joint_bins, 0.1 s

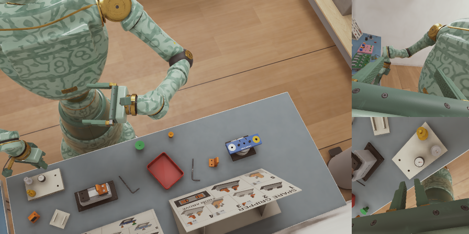R joints 14 36 -33 122 75 -111 -68, 364 -186 994, 20 20 -96, -47 -84 -27, 18. L joints 39 40 -32 114 -71 84 -77, 325 63 1300, -37 -93 -7, -93 36 9, 110. Torso joints 495. Base. Camera 837 114 2288, -35 18 -92, 34 94 5

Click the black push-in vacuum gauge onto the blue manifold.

128 128 128 128 128 128 128 42 128 128 128 128 128 128 127 255 128 128 127 128
